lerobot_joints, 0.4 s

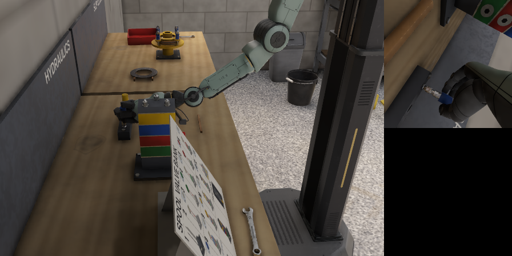R joints -12 14 47 -147 -23 67, 740 49 105, 77 -60 -19, 61 79 0, 24, tips 20 34 149, 31 77 150, 8 77 150, -14 48 80. Torso joints 833. Base. Camera 600 1274 733, -8 -86 -50, -100 9 1
{"j1.pos": -12.1, "j2.pos": 14.4, "j3.pos": 47.0, "j4.pos": -146.5, "j5.pos": -23.0, "j6.pos": 67.1, "grip.pos": 20, "thumb_x.pos": 19.6, "thumb_y.pos": 34.2, "thumb_z.pos": 148.6, "index_x.pos": 30.8, "index_y.pos": 76.8, "index_z.pos": 150.2, "middle_x.pos": 8.0, "middle_y.pos": 76.9, "middle_z.pos": 149.7, "ring_x.pos": -13.5, "ring_y.pos": 48.3, "ring_z.pos": 79.6, "t1.pos": 833.2, "forward.pos": 0.0, "left.pos": 0.0, "turn_left.pos": 0.0}

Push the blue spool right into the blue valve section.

{"j1.pos": -12.1, "j2.pos": 14.4, "j3.pos": 47.0, "j4.pos": -146.5, "j5.pos": -23.0, "j6.pos": 67.1, "grip.pos": 5, "thumb_x.pos": 20.1, "thumb_y.pos": 40.0, "thumb_z.pos": 147.3, "index_x.pos": 30.5, "index_y.pos": 70.9, "index_z.pos": 149.6, "middle_x.pos": 8.0, "middle_y.pos": 71.9, "middle_z.pos": 149.7, "ring_x.pos": -13.6, "ring_y.pos": 48.3, "ring_z.pos": 79.9, "t1.pos": 833.2, "forward.pos": 0.0, "left.pos": 0.0, "turn_left.pos": 0.0}
